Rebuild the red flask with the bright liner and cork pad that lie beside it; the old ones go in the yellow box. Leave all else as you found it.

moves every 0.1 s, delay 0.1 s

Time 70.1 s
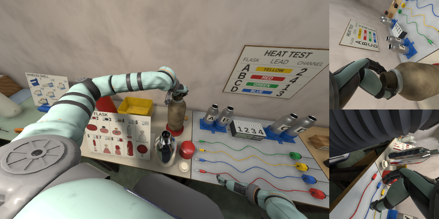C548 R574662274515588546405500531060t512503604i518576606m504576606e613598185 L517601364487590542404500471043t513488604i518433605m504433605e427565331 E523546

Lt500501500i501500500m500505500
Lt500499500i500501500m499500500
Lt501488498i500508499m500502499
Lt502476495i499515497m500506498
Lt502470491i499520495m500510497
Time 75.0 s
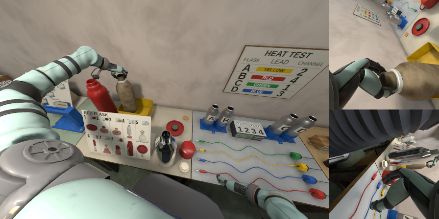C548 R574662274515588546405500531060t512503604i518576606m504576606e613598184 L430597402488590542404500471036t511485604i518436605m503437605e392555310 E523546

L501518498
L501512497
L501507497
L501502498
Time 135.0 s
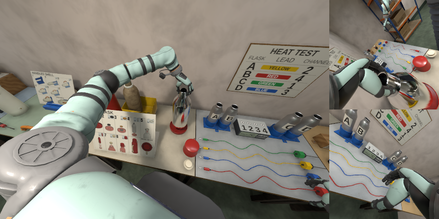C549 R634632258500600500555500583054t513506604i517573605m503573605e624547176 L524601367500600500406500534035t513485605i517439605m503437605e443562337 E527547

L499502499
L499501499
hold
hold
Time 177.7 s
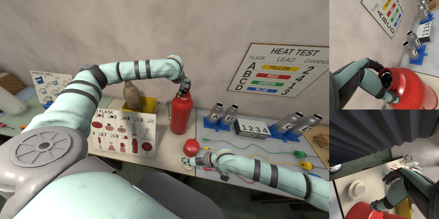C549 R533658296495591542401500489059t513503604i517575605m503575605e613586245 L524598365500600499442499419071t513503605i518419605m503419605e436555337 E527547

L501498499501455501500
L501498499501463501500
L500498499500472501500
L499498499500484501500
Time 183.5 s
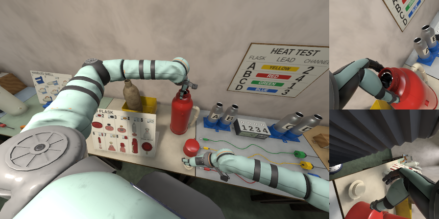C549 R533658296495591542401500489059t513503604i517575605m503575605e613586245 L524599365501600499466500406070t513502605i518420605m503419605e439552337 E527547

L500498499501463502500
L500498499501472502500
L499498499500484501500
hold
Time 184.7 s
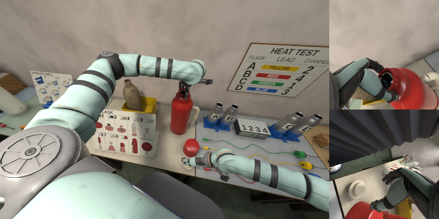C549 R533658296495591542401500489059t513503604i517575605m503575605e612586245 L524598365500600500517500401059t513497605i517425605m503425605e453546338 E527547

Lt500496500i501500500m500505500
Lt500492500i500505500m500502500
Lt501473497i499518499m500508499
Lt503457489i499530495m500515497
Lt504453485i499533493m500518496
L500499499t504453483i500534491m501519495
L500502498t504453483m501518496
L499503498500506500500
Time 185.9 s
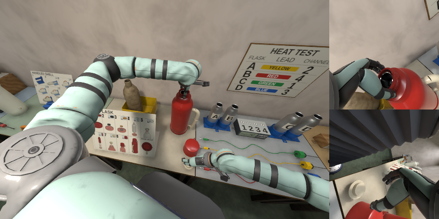C549 R533658296495591542401500489059t513503604i517575605m503575605e612586245 L524599366500600500493500400051t511492605i520428605m503429605e448549339 E527547

L499502499499548500500t508453483
L499502499500543499500
L500502499500534499500
L500504498500523499500
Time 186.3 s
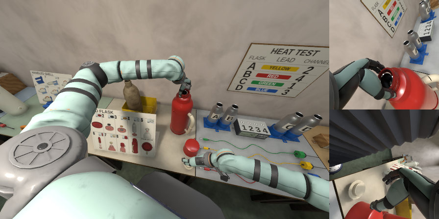C549 R533658296495591542401500489059t513503604i517575605m503575605e613586245 L525599366500600500431500428051t512492605i521428605m503429605e435554337 E527547

L500508499
L499509499500506500500
L499509499500511500500
L499509500499519500500
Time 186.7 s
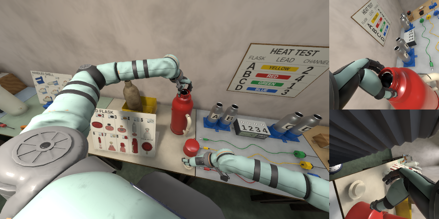C549 R533658296495591542401500489059t513503604i517575605m503575605e613587246 L525599366500600501417501445051t514492605i520428605m503429605e433556337 E527547

L499509499499526501500
L499509499500529501500
L499508499500530500500
L498508499500531500500
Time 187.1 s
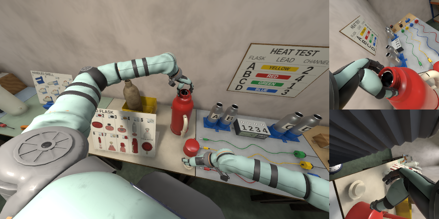C549 R533658296495591542401500489059t513503604i517575605m503575605e613586246 L525599366500600500403500477051t519492605i519427605m502430605e434558337 E527547

L498508500500531500500
L498508500500531500500
L498508500500531501500
L499508501501531501500
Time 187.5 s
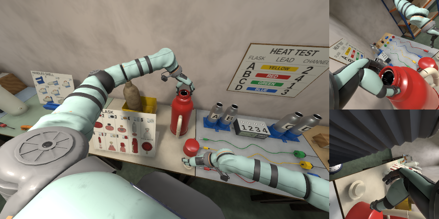C549 R533658296495591542401500489059t513503604i517575605m503575605e613586246 L525599366501600500402501522050t524492604i519428605m502432605e440562338 E527547

L499508501501531500500
L499508500500528500500
L499507500500523501500
L499505500501516501500
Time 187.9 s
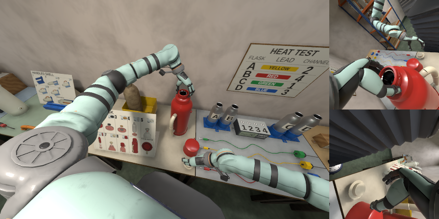C549 R533658296495591542401500489059t513503604i517575605m503575605e613586246 L525599366501600500418501557050t525492604i518428605m502432605e451562338 E527547

L498501500
L498499499
hold
hold
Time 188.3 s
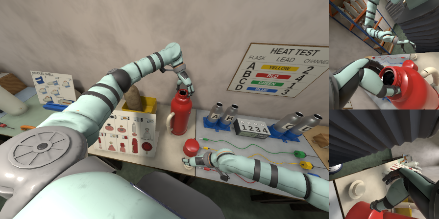C549 R533658296495591542401500489059t513503604i517575605m503575605e612586245 L524599365500600500430500571050t524493604i519428605m502432605e455561338 E527547

hold
R500506499499499500500 L499499499t497463491i498526496m501510498
R499514499498499500500 Lt498487499i499509500m500504499
R499516500497500500500 L500498499t500501500i501500500m500499500
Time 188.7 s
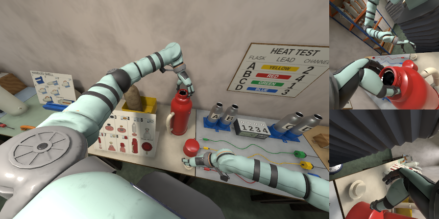C549 R533659296495591541401500488059t513503604i517575605m503575605e612586246 L524599365500600500430500571050t523493604i518428605m502432605e455561338 E527547

R499514499 L500496499i501499500
R500507499499500499500 L499488499t500501500i501498500m500499500
L498477499t500501500i500498500m500498500
L496468497500499500500t499505499i500495500m500494500
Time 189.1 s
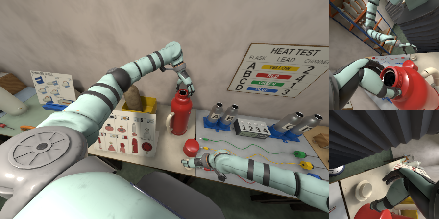C549 R533665296495592538401500488059t513503604i517575605m503575605e610588247 L524597365500600500430500571055t524495604i519425605m502430605e455560337 E527547

L491465494500498500500t494509499i499490500m501489500
L477477489500497500500t492511500i499491500m501487500
L464492486499495500500t492507500i499494499m501492500
L464501486499496500500t495502500i500499500m501497500
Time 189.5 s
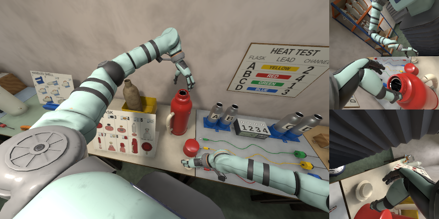C549 R533665296496592538401500488059t513503604i517575605m503575605e609588247 L519585363500600501428500569074t519504604i518415605m502419605e447554338 E527547

L472504489499497500500t497499500i500501500
L485503493i500503500
Lt499499500
R501499499
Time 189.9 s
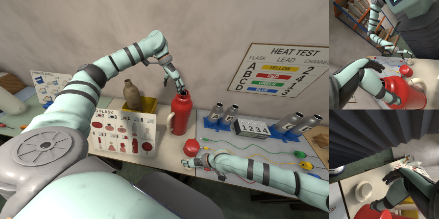C549 R534665296496592538401500488059t513503604i517575605m503575605e610588247 L508586359501600500424500565078t514506604i518415605m503416605e434555336 E527547

Lt499500500
hold
L499499498
hold
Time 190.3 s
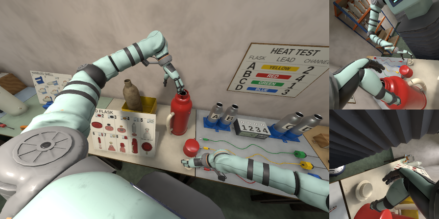C549 R533665296496592538401500488059t513503604i517575605m503575605e609588247 L507586359500600500424500566076t513505604i518417605m503416605e433555336 E527547

R499499498
hold
hold
R500509500
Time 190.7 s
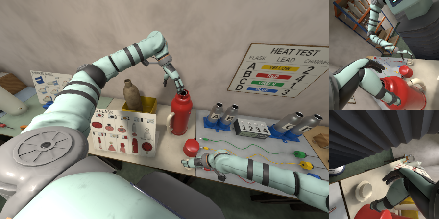C549 R533665296496592538401500488059t513503604i517575605m503575605e610588247 L507586359500600500424500566076t513505604i518417605m503416605e433555336 E527547

R500519500
R500520500
R499518499
R500513499
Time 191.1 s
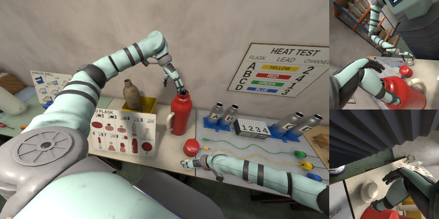C549 R533672296495592538401500488059t513503604i517575605m503575605e607592248 L507586359500600500425500566076t513505604i518417605m503416605e433555336 E527547

R500508499
R500504498
hold
hold
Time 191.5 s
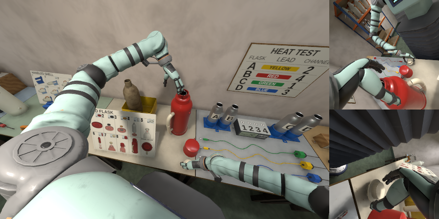C549 R533677296496592538401500488059t513503604i517575605m503575605e605594248 L507586359500600500424500566076t513505604i518417605m503416605e433555336 E527547

hold
Rt500505500i500496500m501495500
hold
Rt500505500i500496500m500495500
Rt500505500i500496500m500495500
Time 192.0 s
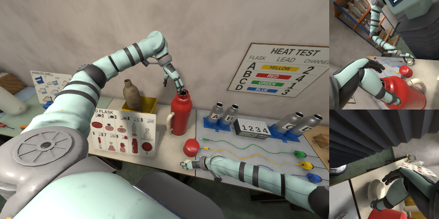C549 R533677296496592538401500488055t513505605i517573605m503573605e605594248 L507586359500600500424500566076t513505604i518417605m503416605e433555336 E527547

Rt500504500i500496500m500495500
Rt500504500i500495500m500495500
Rt500504500i500495500m500495500
Rt500504500i500495500m500495500
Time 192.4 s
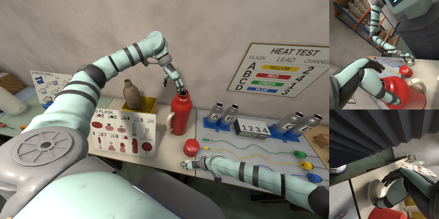C549 R533677296496592538401500488043t513511605i517568605m504566605e605594248 L507586359500600500425500566076t513505604i518417605m503416605e433555336 E527547

Rt500504500i500495500m500495500
Rt500504500i500495500m500495500
Rt500499500i500499500m500498500
Rt500508499i500496499
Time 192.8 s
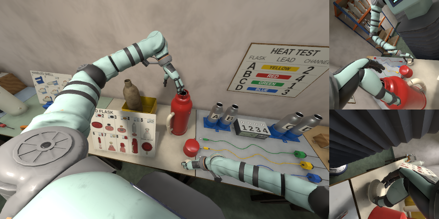C549 R533677296496592538401500488035t513514605i517562606m504560605e605594248 L507586359500600500424500566076t513505604i518417605m503416605e433555336 E527547

Rt501516497i500491498m500497499
Rt502522495i500487497m500494498
R500494499 L495501498500499500500
R500488499t502521495i500485497m500492498 L487507496500497500500
R499477499500501500500 L477513493500495500500
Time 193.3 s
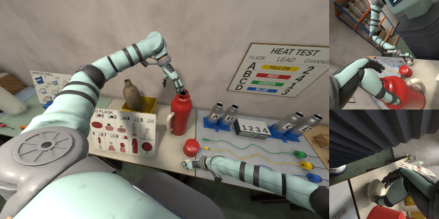C549 R533676296496592538401500488032t513516604i518562605m503560605e605594248 L507587359500600500424500565076t513505604i518417605m503416605e432556336 E527547

R498462500 L469517491500494500500
R498452502500502500500 L466518490500494500500e463503484
R497448505500503500500 L466519490500493500500
R496448509500503501500 L470517491500494501500
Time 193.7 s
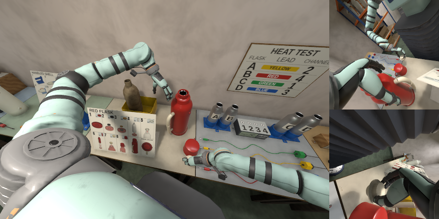C549 R533661297497592538400500490032t513516604i519561606m503560605e611587247 L494594356500600500419500558076t513505604i518417605m503416605e418558330 E527547

R495449514500504501500 L476514493500495501500
R494451520500505500500 L485509495
R492454525500506500500 L494503497499499500500
R489456528500506500500
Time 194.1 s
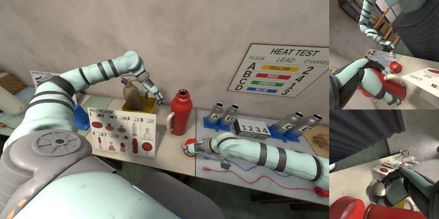C549 R530636305500592539400500498032t513516604i519561606m503560605e613575253 L483601353500600500414500552076t513505604i518417605m503416605e407559324 E527547

R488457530500507500500
R489458531500508500500
R490457529500509501500
R491456528501510501500
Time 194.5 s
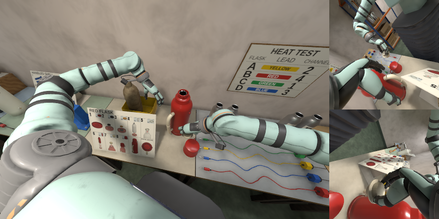C549 R525618319504592538400500510032t513516604i519561606m503560605e608564263 L483601353500600499414500551076t513505604i518417605m503416605e407559324 E527547

R492455528501511500500 L501498498
R494454528500512500500
R495455528500512500500
R496457531501513500500
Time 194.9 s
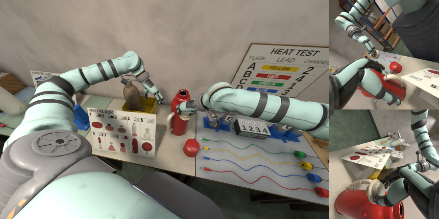C549 R522598333510593536404500527032t513516604i519561606m503560605e601551270 L483601353500600499414500551076t513505604i518417605m503416605e407559324 E527547

R498460534501514500500
R500466539501515500500
R502476545501516500500
R503488543501515500500
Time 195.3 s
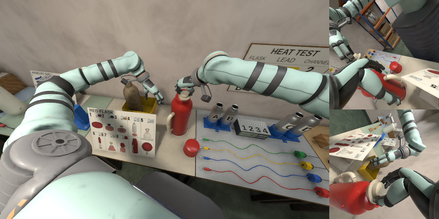C549 R522584347517593534411500545032t513516604i519561606m503560605e591540276 L483601353500600500414500551076t513505604i518417605m503416605e407559324 E527547

R503500536501513500500
R503504524502510500500
R503503510
hold
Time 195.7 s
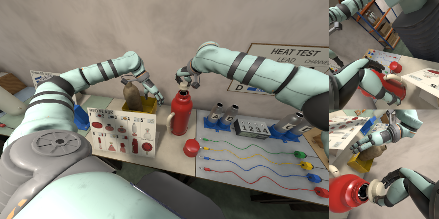C549 R523582363523593530421500562032t513516604i519561606m503560605e580539281 L484601352500600499414500551076t513505604i518417605m503416605e407559323 E527547

hold
hold
hold
hold
R501499499 L500499499
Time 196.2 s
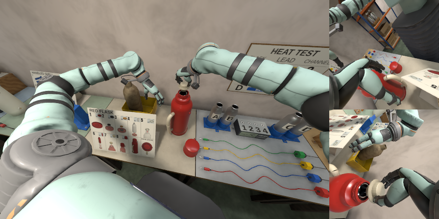C549 R523582364524592531422499562032t513516604i519561606m503560605e579540281 L483601353500600500414500551076t513505604i518417605m503416605e407559324 E527547

L501499499
hold
hold
Rt503521495i498486496
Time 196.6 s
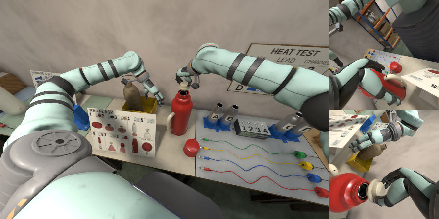C549 R523583364524592531422500562032t513516604i519561606m503560605e579540281 L484602353500600499414500551076t513505604i518417605m503416605e407559324 E527547

R501500498t503519496i498487497m501493498
R501508497t503515497i498490497m501495498
R501516495t501513497i499492498
R501516496t500511498i500493498m500497499
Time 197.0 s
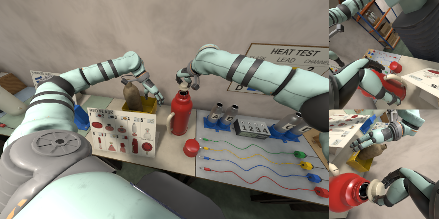C549 R523584364524592531421500562032t515515605i517561605m504559605e580541281 L484602353500600499414500551076t513505604i518417605m503416605e407559324 E527547

R501513498t499510498i500493499
R501510498t499509499i500494499m500498499
R500507498t499508499
R500504498i500495499
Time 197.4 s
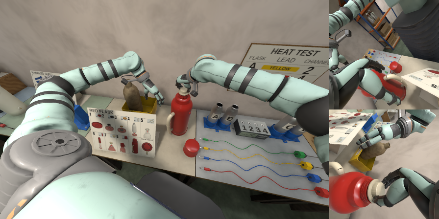C549 R524591363524592531422500562033t514515605i517562605m504560605e580544281 L484602353500600499414500551076t513505604i518417605m503416605e407559324 E527547

hold
Rt501507499
hold
Rt501505500i500496500m500498500
